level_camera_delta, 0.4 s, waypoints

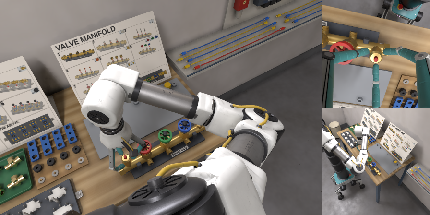R -138 673 289, 0 100 0, -98 0 -20, 36, tips 0 -24 199, 21 13 199, -22 12 200. Base. Camera 769, -3 81 59, 100 3 0

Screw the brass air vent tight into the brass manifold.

R500495500500432500501t500499500i500500500m500501499 B500500500
